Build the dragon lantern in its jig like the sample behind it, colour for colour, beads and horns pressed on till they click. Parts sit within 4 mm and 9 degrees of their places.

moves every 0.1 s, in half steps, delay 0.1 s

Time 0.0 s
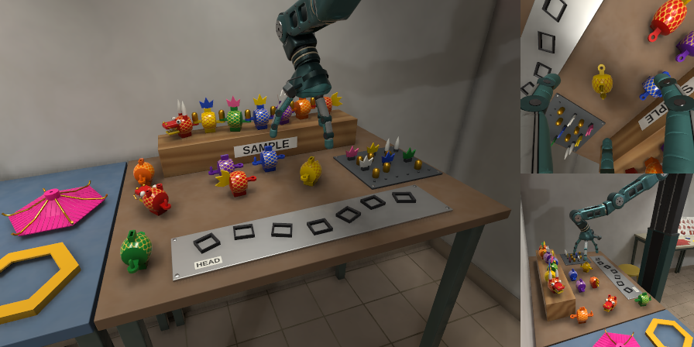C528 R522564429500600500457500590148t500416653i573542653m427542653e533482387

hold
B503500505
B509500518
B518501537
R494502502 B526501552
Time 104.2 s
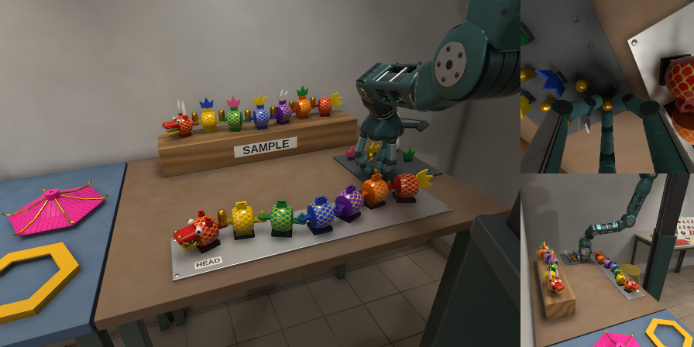C528 R567592429500600500433500425016t500483652i515508653m486508653e565515353

Rt500501500i498499499m502499499
Rt500506497i491495495m509495495
Rt500512493i484490489m516491489
Rt500516491i480488487m520488487
hold
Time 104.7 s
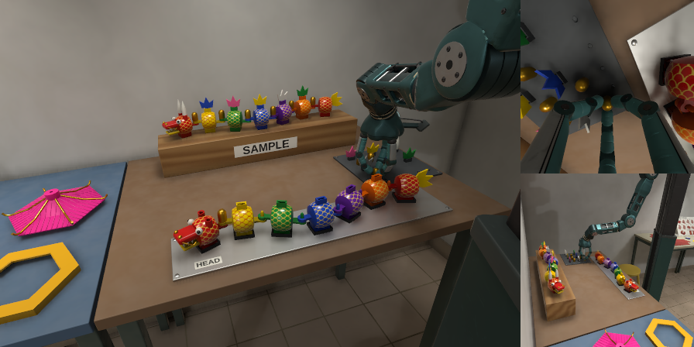C528 R567592429500600500433500425013t500485652i513508652m488507652e565515353

Rm519489488
hold
hold
R500482500
R494464496500502500500
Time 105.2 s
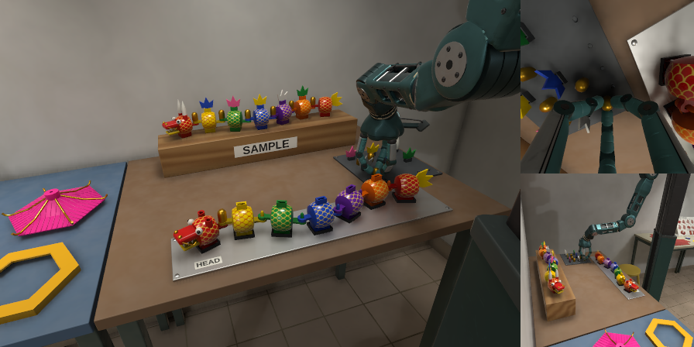C528 R567592429500600500433500425012t500485652i513507652m489507652e565515353

R468464481500504500500
R440470464500506500500
R415470451497508499500
R400468442497508499500
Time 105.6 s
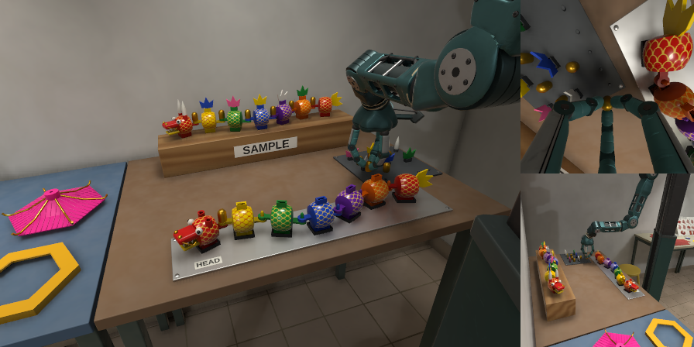C528 R559584424500600500431500428012t500485652i513507652m489507652e564516349

R393468436498508501500
R393470436498508501500
R392470437498508501500
R391470435497508503500
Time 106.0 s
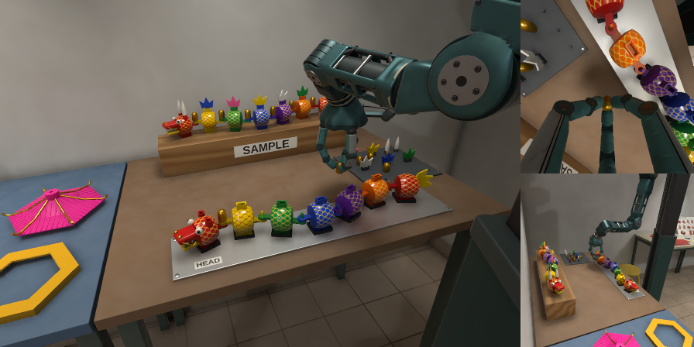C528 R536577410501600500427501432012t500485652i513507652m489507652e559517343

R392470432497508503500
R392472432499508503500
R393478430498510501500
R397488428498510501500
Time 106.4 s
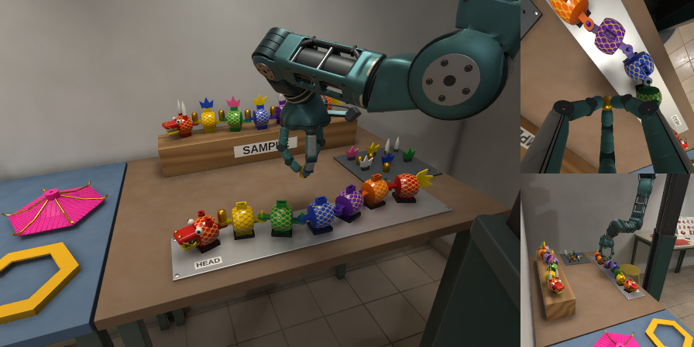C528 R513571396500600500423500436012t500485652i513507652m489507652e552516343

R408506430498508501500
R423522434499508503500
R449534450499506503500
R473536466500504500500
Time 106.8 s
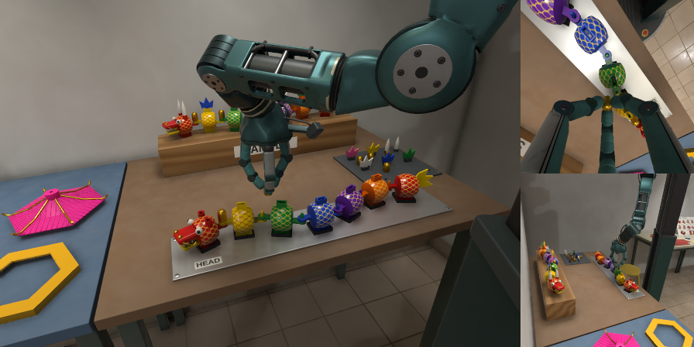C528 R495573381500600500419500442012t500485652i513507652m489507652e541513342

R489522483
R498508494
hold
hold
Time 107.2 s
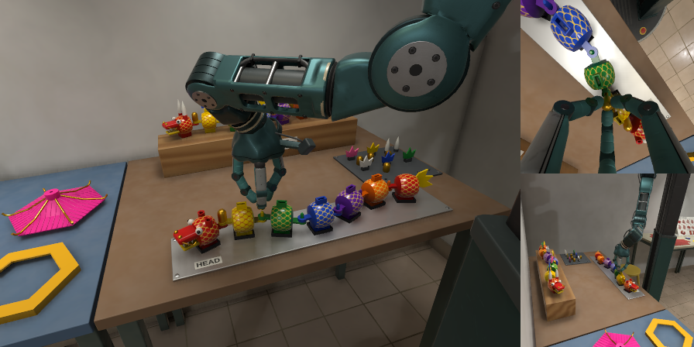C528 R493578378500600500418500443012t500485652i513507652m489507652e538513341

hold
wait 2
R502506504498500501500t500522487i473483480m526484480
R502512504t500527483i468481474m531482474
R502516504t500527482i468480473m532481473
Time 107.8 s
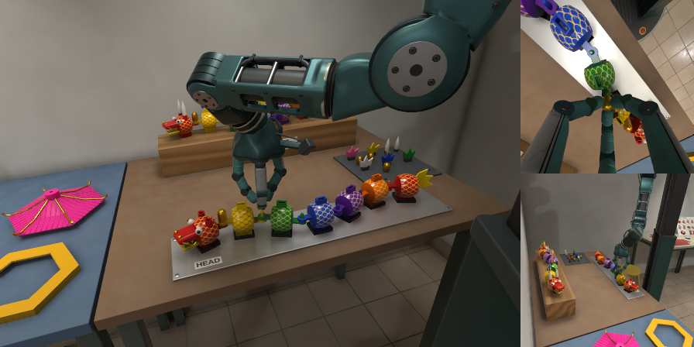C528 R493578378500600499418499443012t500485652i513507652m489507652e539513342

R501520502501500502500i468480473
R498520501500500504500i468480473
R497518499499500509500
R496518500498500512500
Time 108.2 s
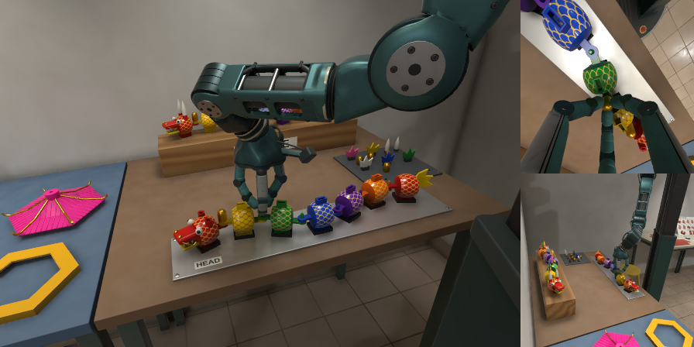C528 R493582378498600499418498443011t500486651i512507652m489506651e539513342

R495520498498500512500
R490526498499500509500
R486530497
R486530497
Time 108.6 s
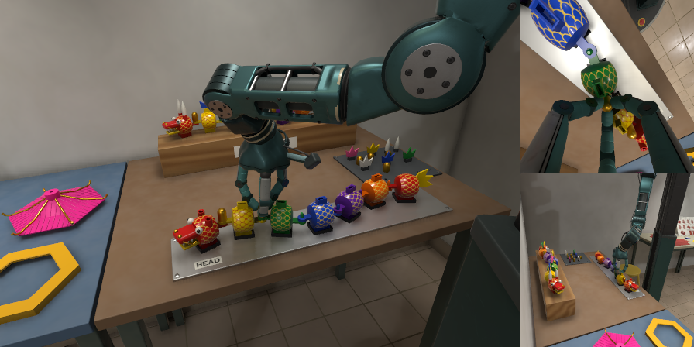C528 R493583379491600499418492443010t500486651i512507651m489506651e541513341

R486528497497498499500
R491518499498498494500
R496506500500498489500
R497498499502500488500
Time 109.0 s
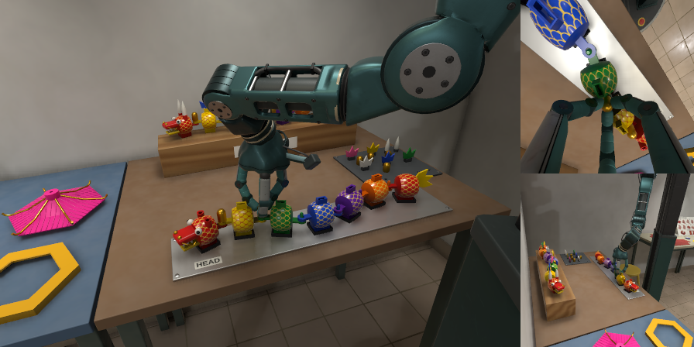C528 R493583379492600499418493443010t500486650i512507651m489506651e540513342

R500490500501500491500
R502490499500500494500
hold
hold
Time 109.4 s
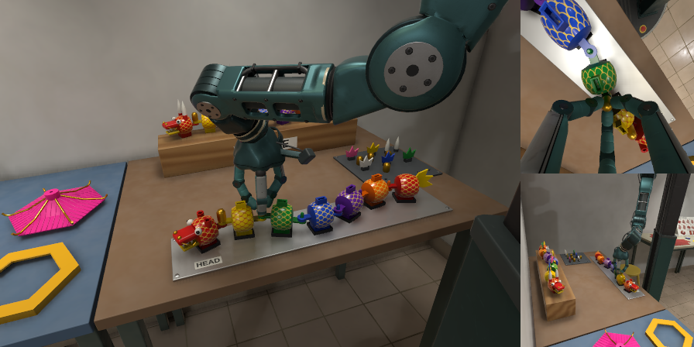C528 R492582378499600499418499443011t500486650i512507651m489506651e538513342

hold
hold
R503502501t500514493i482490488m518490488
R503506501t500501500i499500500m501500500
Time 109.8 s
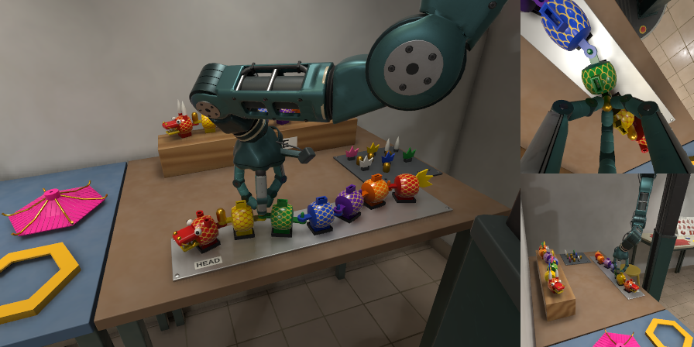C528 R493582378499600499418499443011t500485650i512507651m489506651e538512342

Rt500499500i501500500m499500500
R500502500t500499500i501500500m499501500
Rt500499499
hold
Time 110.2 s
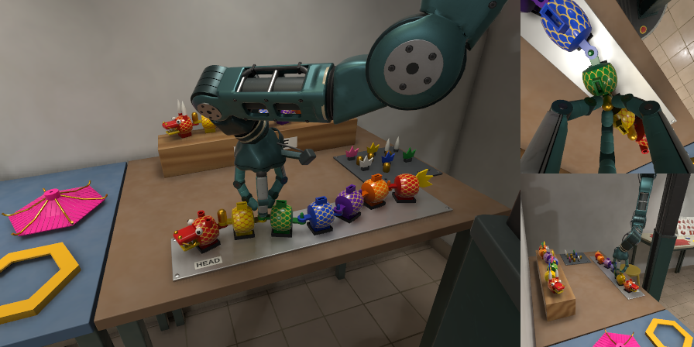C528 R493583379499600499418499443015t500483651i515508652m487507652e538512342

hold
hold
R500482500t500499500i500500499m499501500
R503462501m498501500
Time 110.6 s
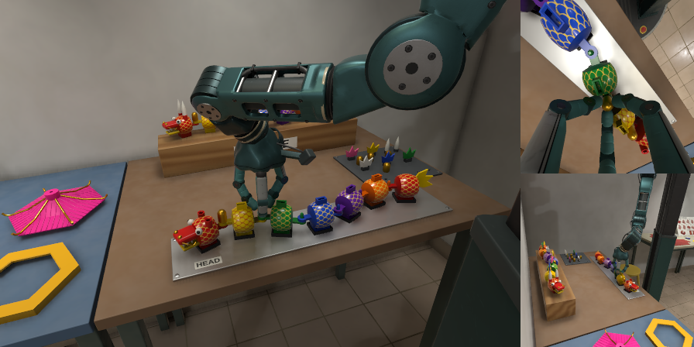C528 R493582378499600499418499443016t500483651i515508652m487507652e538512342

R510454513501498502500t500499500
R522456532499498503500t500500501i502501501m496502501
R546466554495496504500t500499501i503502501
R571474572495494504500t500498501
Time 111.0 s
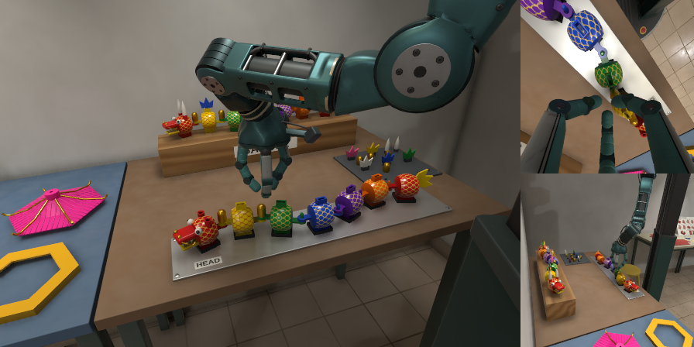C528 R496573383497600499419497442019t500482651i515509652m485509652e541513342

R589486580497494503500t500498501m498501500
R596496579499494503500
R599502576500494504500
R599504576500494504500
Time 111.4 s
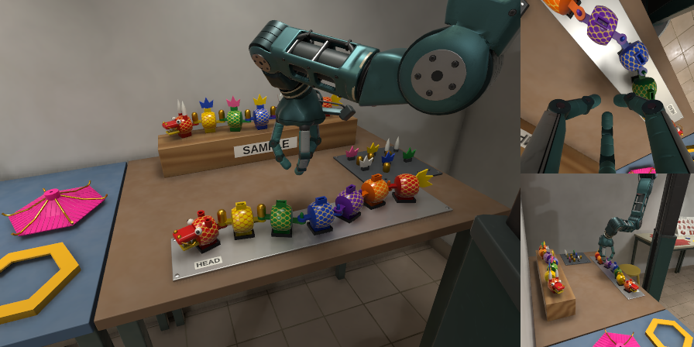C528 R515570400494600495422493438024t500480652i517510652m482510652e550515345

R600506575500494504500
R600508575502494504500
R600510573502496504500
R602508573502496504500
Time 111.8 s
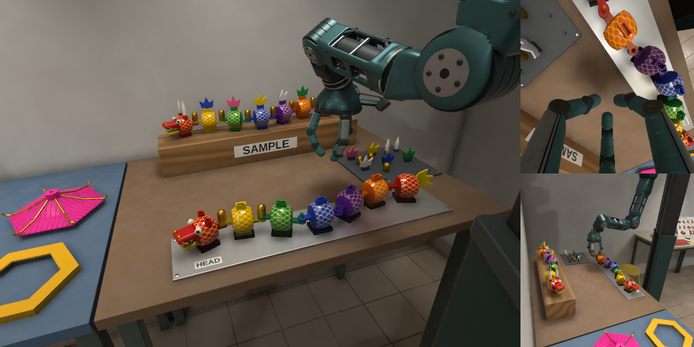C528 R536572416491599494425489435024t500480652i517510652m482510652e557516348

R601508571502494504500
R601510571502494504500
R601512571502494506500
R602514568502494506500
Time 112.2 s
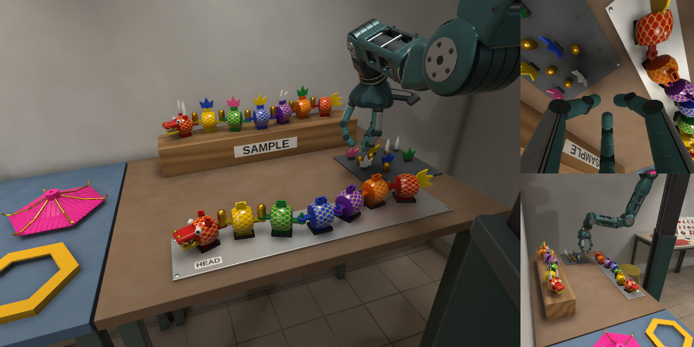C528 R558574431487599494428486432024t500480652i517510652m482510652e563514356

R600520565502492506500
R593526557504492505500
R571528540504496505500
R544526523502498504500
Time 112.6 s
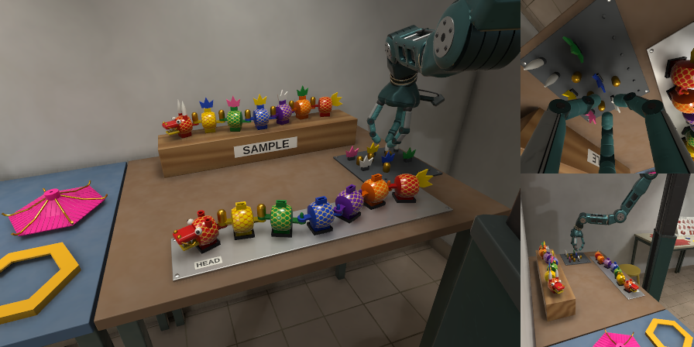C528 R579578444483598494432484428024t500480652i517510652m482510652e571509368

R519516509501498502500
hold
R498500501
hold
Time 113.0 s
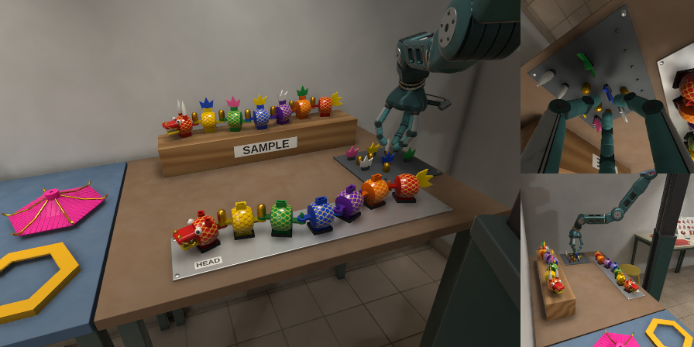C528 R583581446481598494433483427024t500480652i518510652m482510652e574506373

hold
hold
hold
R497516497
R494532496
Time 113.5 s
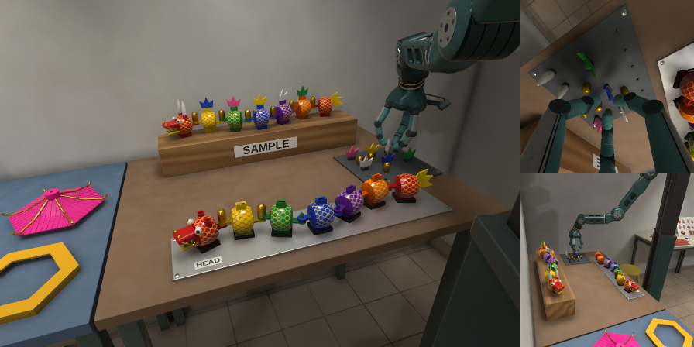C528 R583581446482598494433483427024t500480652i518510652m482510652e574506373

R492540497
R493538499
R495530498
R496522500
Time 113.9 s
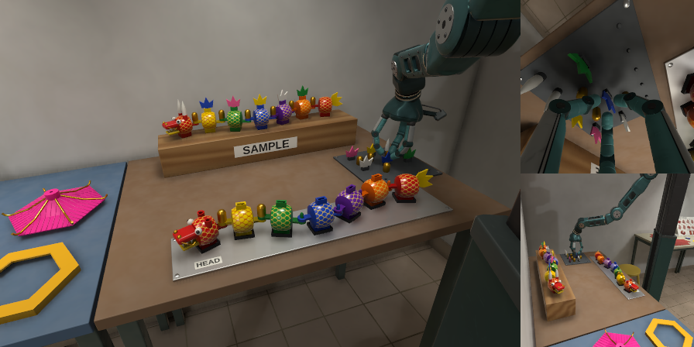C528 R581589445482598494433483428024t500480652i517510652m482510652e574505375

hold
R500502500
R499500498
hold
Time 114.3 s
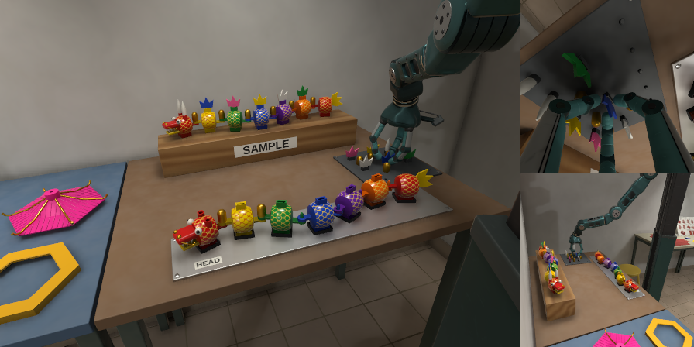C528 R581592445482598494433483427024t500480652i517510652m482510652e573504376

Rt500503500i498499500m502499500
Rt500505500i496498500m504498500
hold
Rt500505500i496498500m504498500
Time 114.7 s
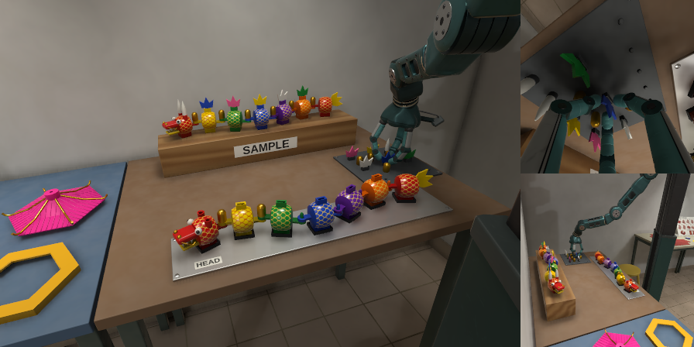C528 R581592445482598494433483428020t500482652i516509652m483510652e573504376

Rt500505500i496498500m504498500
Rt500505500i496498500m504498500
Rt500505500i496498500m504498500
Rt500505500i496498500m504498500
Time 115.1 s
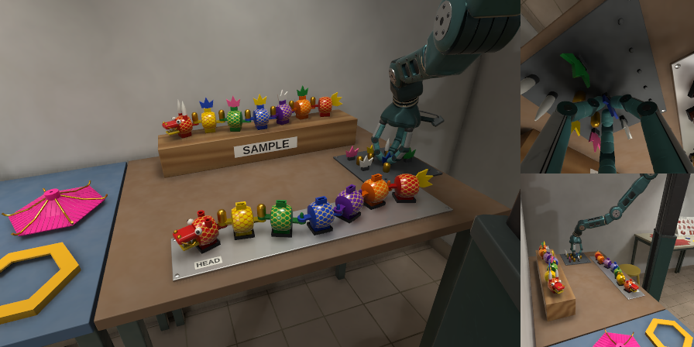C528 R581592445482598494433483428010t500488652i512507652m488507652e573504376

Rt500505500i500500499m504498500
Rt500501499i500500499m504497500
Rm505497500
Rt500504498i496498499m502499499
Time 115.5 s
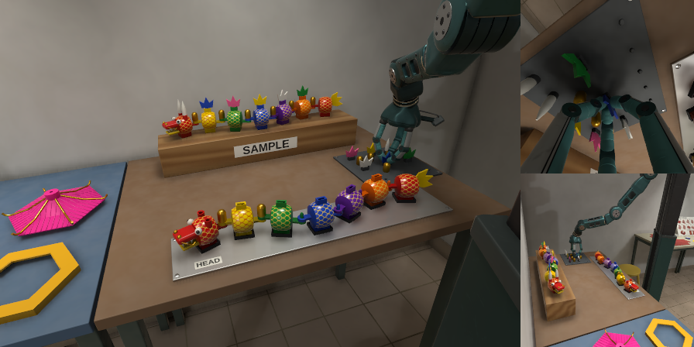C528 R581592445482598495433484427006t500490654i512507653m491505653e573504376

Rt500508497i492495496m504497496
Rt500512495i488493494m508495494
Rt500512494i488493493m510495493
Rm509495495
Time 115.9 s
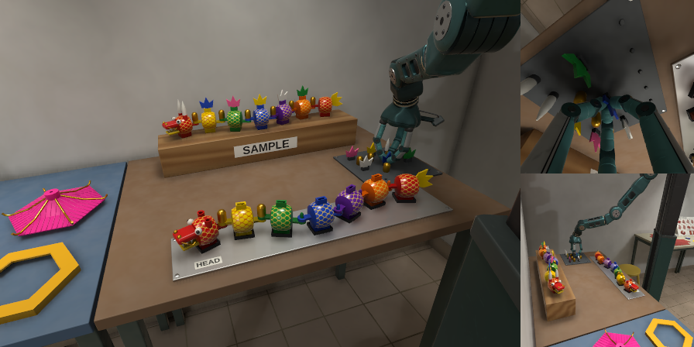C528 R581592446482598495433484427003t500491653i511506652m493504652e573504376

Ri489493494
Ri489493494
hold
R498496496
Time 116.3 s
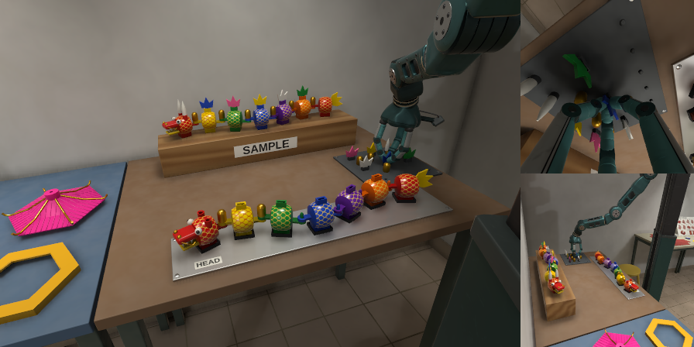C528 R581592446482598495433484427002t500491653i511506652m494504652e573504376

R499480498
R497460497i489492494
R481446491499502498500m509495494
R459444480499504498500t500508496i490494494m508495495
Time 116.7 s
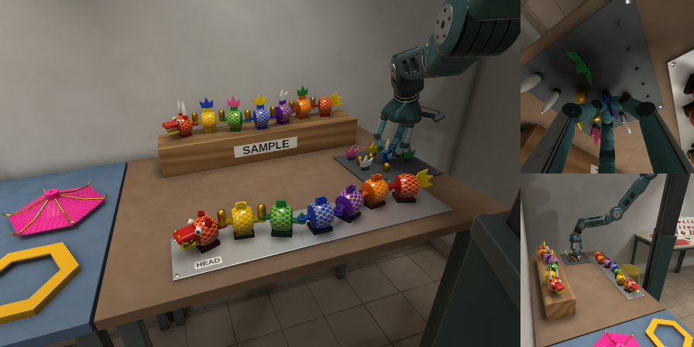C528 R580586445482598495433484428001t500493652i511506652m494504652e572507372

R433446463497504499500t500509495i488493493m509495494
R411452446497504499500
R397464434497504499500
R393476430498504501500
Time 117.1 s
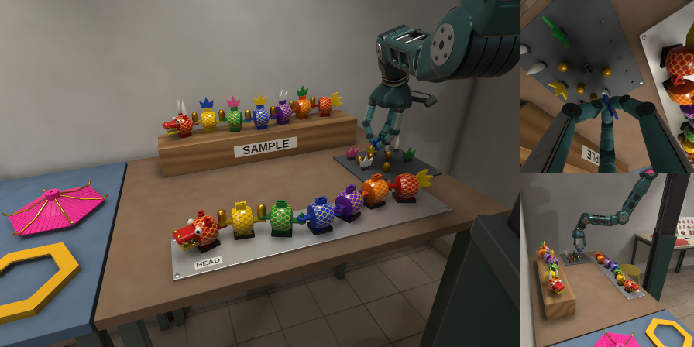C528 R568576438483598494431484430001t500493652i511506652m494504651e567512363

R392484428496504502500
R392486428496504502500
R395488429498504501500
R394490427
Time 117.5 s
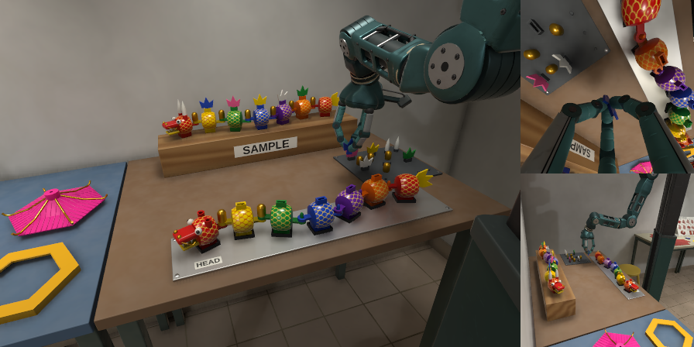C528 R545571423483598494429484432001t500493652i511506652m494504651e561516351

R394492427499502503500
R394492427499504503500
R394492427499504503500
R395492424
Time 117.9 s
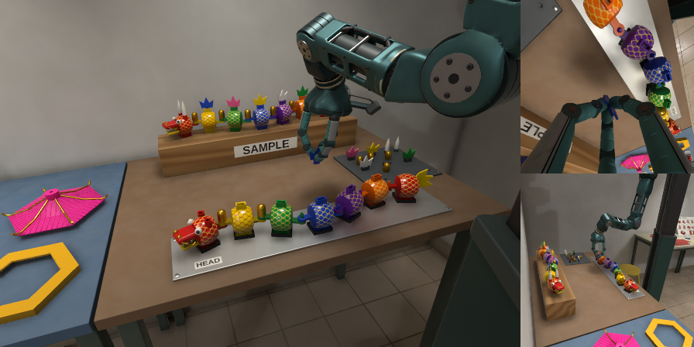C528 R519569405482598495427484434001t500493652i511506652m494504651e556517344

R395494424499502503500
R395498424499504503500
R398502425499504503500
R405508427499504503500
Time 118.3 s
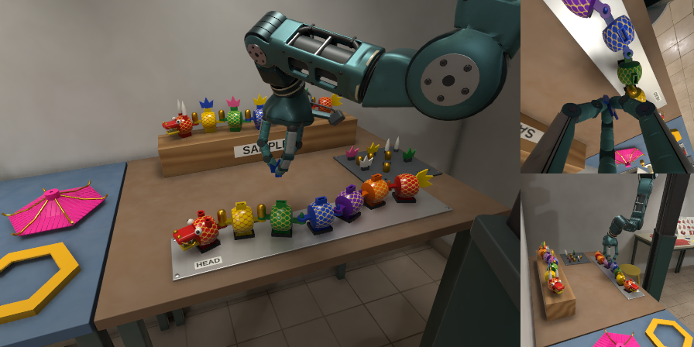C528 R500568390482598496426483435001t500493652i511506652m494504651e550516342

R429514443
R453514461500502500500
R477508481
Rt500507497i492495496m506497497
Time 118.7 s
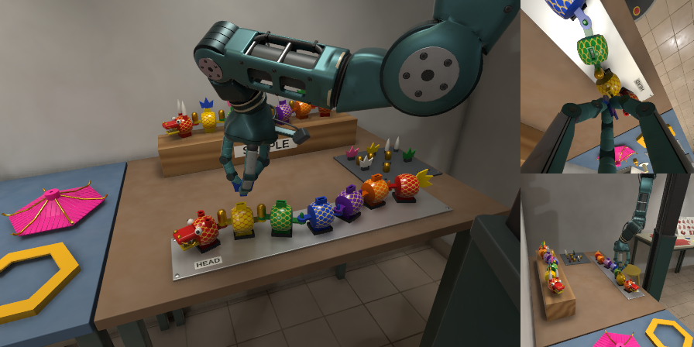C528 R484570378481598497424483437001t500493652i511506652m494504651e541514341

hold
hold
hold
hold
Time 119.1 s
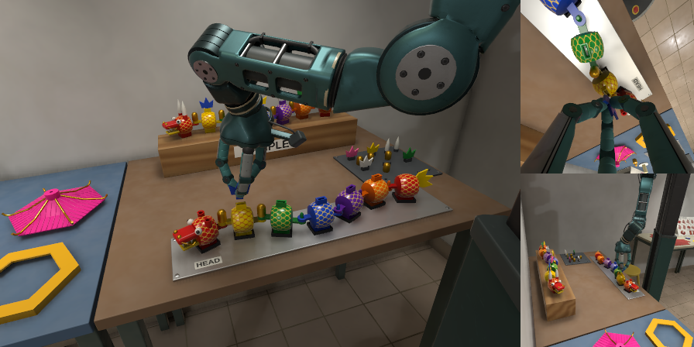C528 R483571377481598496424483437002t500493653i511506653m493504652e541513341

hold
R499504503494496492500
R498508505489494483500
R498512505490496487500
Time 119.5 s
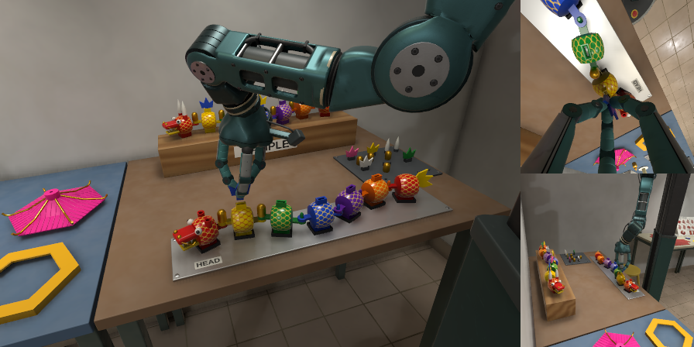C528 R483571378487599492425485436002t500493653i511506653m493504652e537512343

R499518503
R500520500
R501518497
R501512497
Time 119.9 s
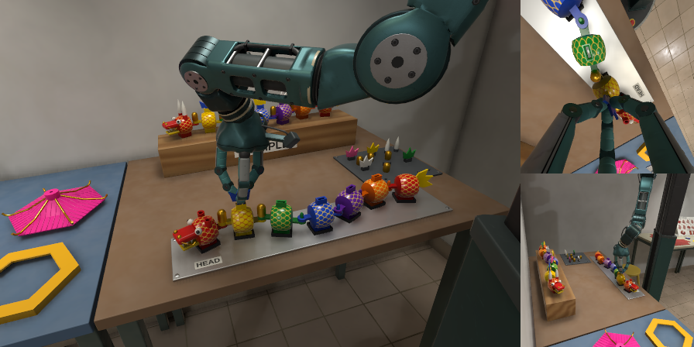C528 R483575378489599490425485436002t500493653i511506653m493504652e535511344

hold
hold
Rt500503498i495497498m503498498
Rt500499500i499500500m501500500
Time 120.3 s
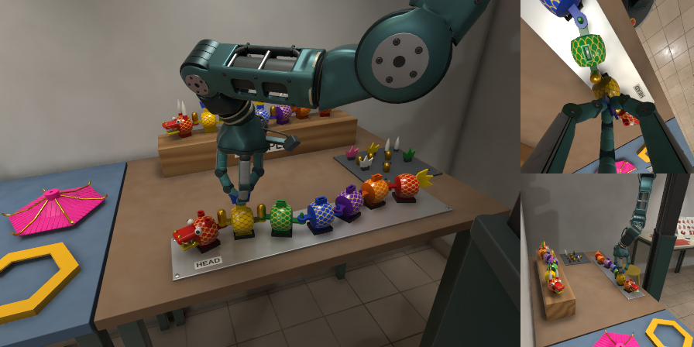C528 R483576378489599490425485436002t500493652i511506653m493504652e535511344

Ri501500500m499500500
Rt500498500i501501499m498501500
Rt500497500i501501499m498501500
Rt500496500i502501499m497502500
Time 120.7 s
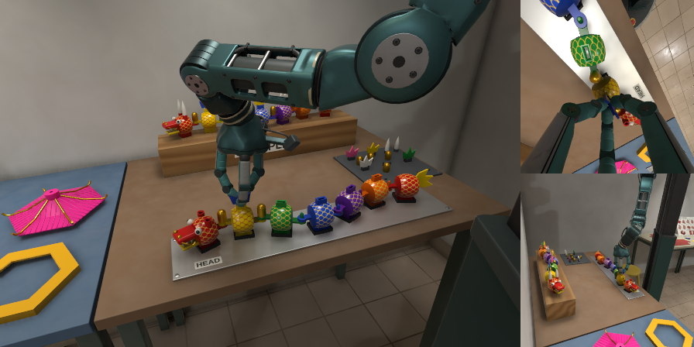C528 R483576378489599490425485436005t500492652i513508653m492505652e535511344

Rt500488500i507504499m493504500
Rt500486501i506504500m493504500
Rt500485501i504502500
Rt500496501i500500501m497502501
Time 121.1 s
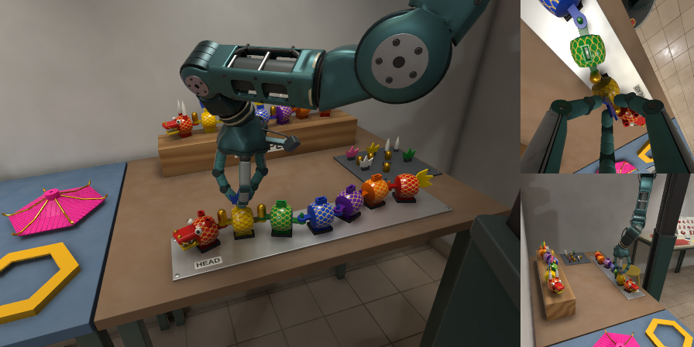C528 R483576378489599490425485436022t500480652i519511652m486508652e535511344

Rt500502500i498499500
hold
hold
hold
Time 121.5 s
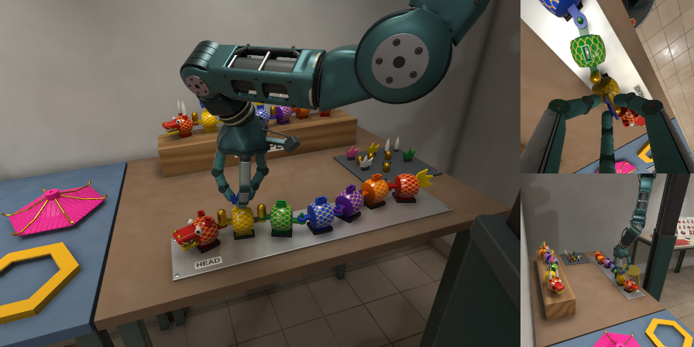C528 R483576378489599490425485436023t500480652i517510652m484509653e535511344

hold
R503480503t500499500i501501500m498501500
R507460506
R513456510
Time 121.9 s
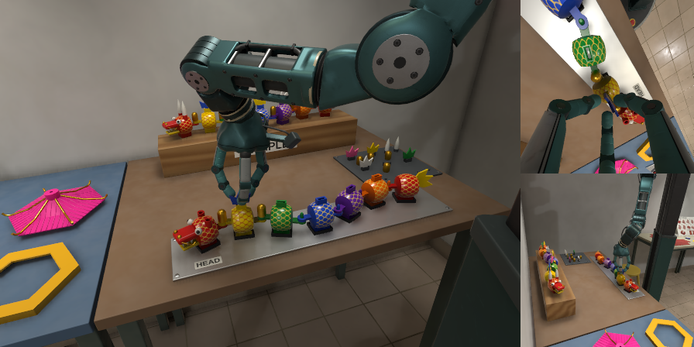C528 R483573378489599490425485436023t500480652i518510652m483510653e536511344

R520462518499498498500
R544476538500496496500
R570490560
R588502576500496496500
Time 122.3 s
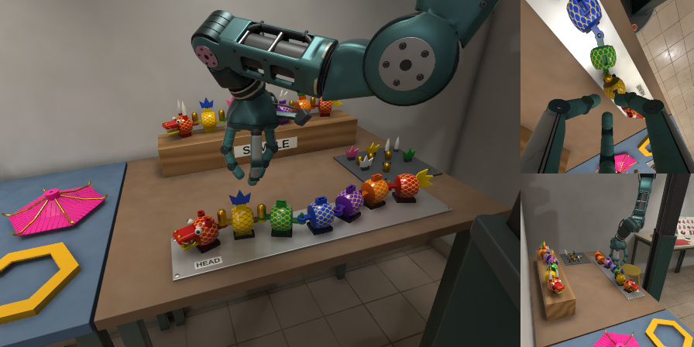C528 R490567384491599490426487435025t500479652i518511652m482511653e538512345

R595508584502496495500
R595512584505496496500
R595516584505496496500
R595518584
